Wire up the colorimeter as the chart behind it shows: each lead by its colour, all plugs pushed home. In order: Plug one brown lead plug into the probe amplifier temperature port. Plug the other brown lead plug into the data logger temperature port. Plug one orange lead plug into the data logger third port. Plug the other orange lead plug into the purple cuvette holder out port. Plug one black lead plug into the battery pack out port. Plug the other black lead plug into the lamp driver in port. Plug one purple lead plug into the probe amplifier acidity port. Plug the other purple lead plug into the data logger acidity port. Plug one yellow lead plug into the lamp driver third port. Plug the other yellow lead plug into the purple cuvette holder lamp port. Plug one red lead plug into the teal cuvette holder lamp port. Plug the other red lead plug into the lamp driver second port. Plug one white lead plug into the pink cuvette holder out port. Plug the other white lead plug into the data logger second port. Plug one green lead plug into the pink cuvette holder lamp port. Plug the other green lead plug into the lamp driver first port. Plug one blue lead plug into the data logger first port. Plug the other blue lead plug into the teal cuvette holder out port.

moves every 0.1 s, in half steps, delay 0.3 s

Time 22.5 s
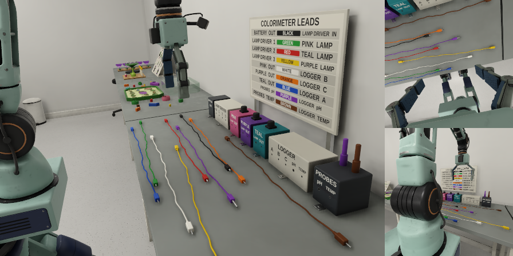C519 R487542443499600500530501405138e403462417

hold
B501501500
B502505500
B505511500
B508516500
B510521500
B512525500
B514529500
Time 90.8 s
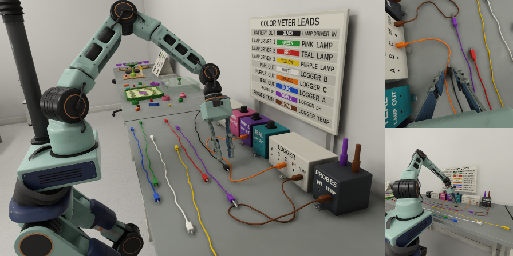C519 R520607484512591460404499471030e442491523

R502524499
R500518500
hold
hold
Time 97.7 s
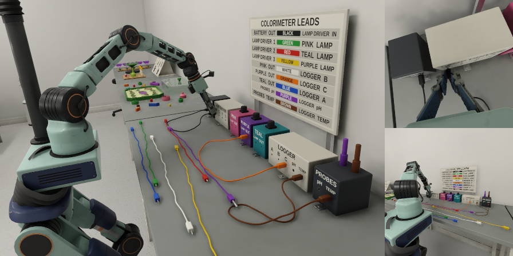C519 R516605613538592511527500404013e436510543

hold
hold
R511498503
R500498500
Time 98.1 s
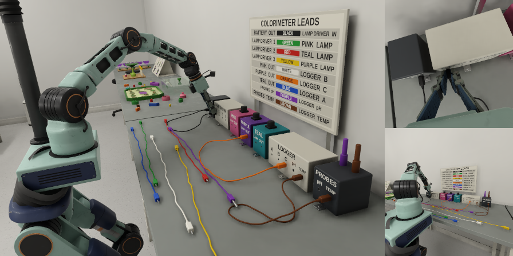C519 R516605613537592510527500404013e437511543

R500498500
R500498500499500498517
hold
hold
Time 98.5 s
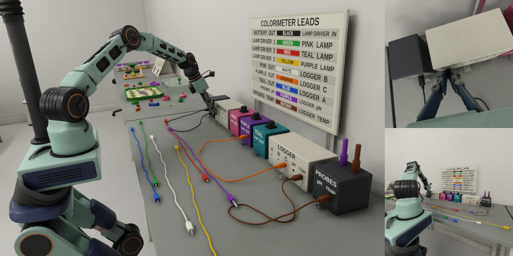C519 R516606613539591512527501404013e436510542

hold
hold
hold
R496492499
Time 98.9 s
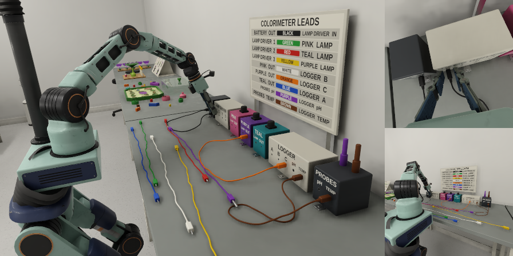C519 R516605613539591511527500404030e435509543

R491480497
R483466491
R477458480500504500500
R480456460500508500500
R484464438500514500500
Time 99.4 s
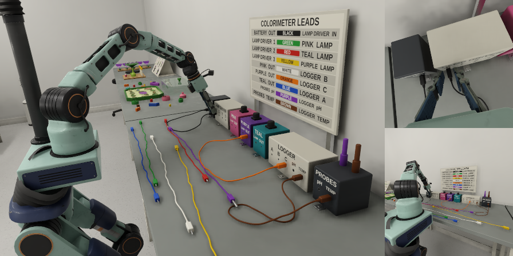C519 R516604613539591511527500404030e434508542

R494482414500520500500
R500496400500524500500
R505502390499526502500
R505504390499528502500
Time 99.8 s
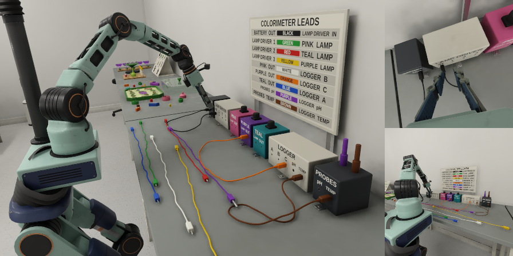C519 R511595604541591510521501402030e429497537

R505504388498528501500
R505504388498528501500
R505504390500528500500
R505504390498526501500e488480481
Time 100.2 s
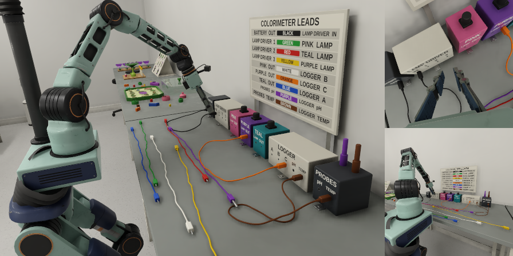C519 R512594581541591502502501400030e425487530

R505504388498526501500
R505504390498528501500
R505504390498528501500
R505504388498528501500
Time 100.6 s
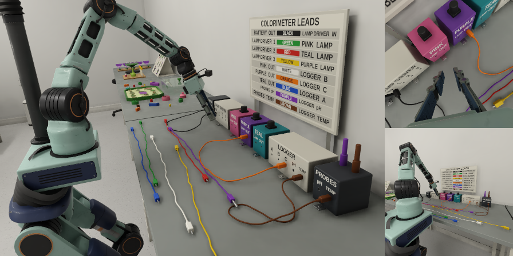C519 R513595559541591495484501401030e422481524

R505502388500528500500
R505502388500526500500
R503504389498526501500
R503504391498526501500
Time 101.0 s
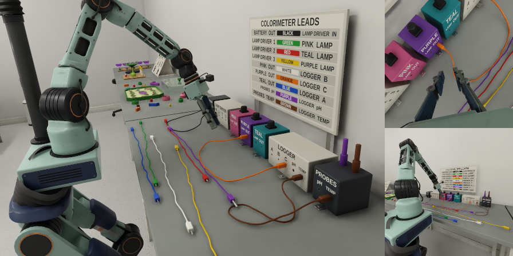C519 R514596532538591485462500407030e422478519

R505504390498528501500
R505504390498528501500
R503504389498528501500
R505504388500526500500
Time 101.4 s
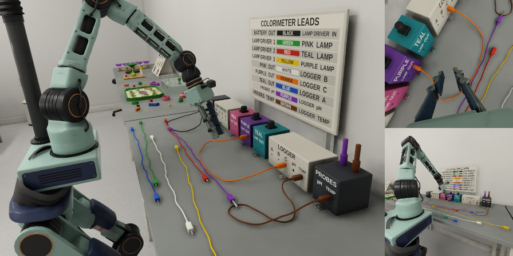C519 R515597508534591477444500417030e425476514

R505502390500526500500
R505502388498528499500
R503504389498526499500
R504504393500526500500
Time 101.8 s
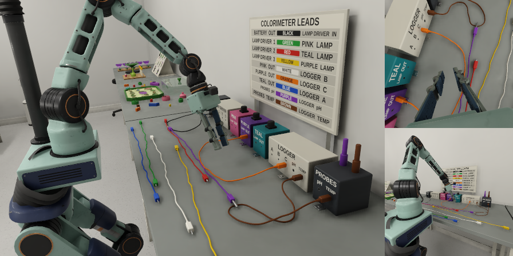C519 R516597483529591471428500430030e430475509

R503506397500528500500
R504510407498526501500
R503520424498526501500
R502528437500526500500
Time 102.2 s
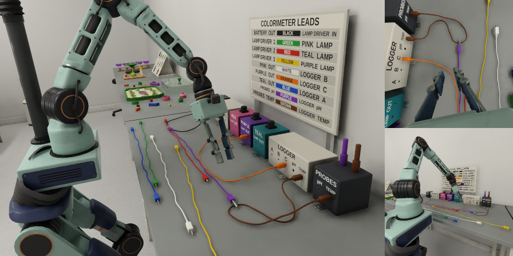C519 R517598462523591466417500444030e438477503

R502530458499522498500
R502528470498520499500
R499522484498514501500
R501514489500508500500
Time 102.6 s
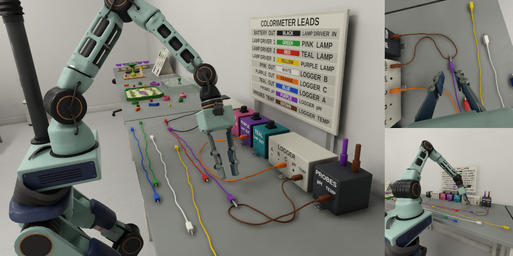C519 R518602441514591462406500465030e449481500

hold
R499502498
hold
hold
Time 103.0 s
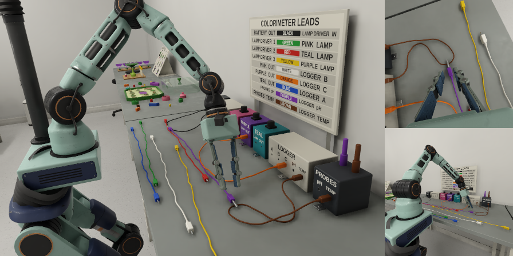C519 R518607437510591460403499475030e454486500

hold
R499508498500498500500
R498518499500496500500
R497528497500496500500
